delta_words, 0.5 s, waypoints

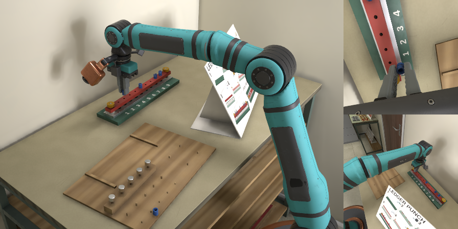R -181 764 1322, 0 100 -1, 82 0 -58, 14. Base. Camera 878, 0 55 83, 100 0 0

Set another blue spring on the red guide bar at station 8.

R left 6 down 30 away 39 tipaway 0 close 14 B500500500
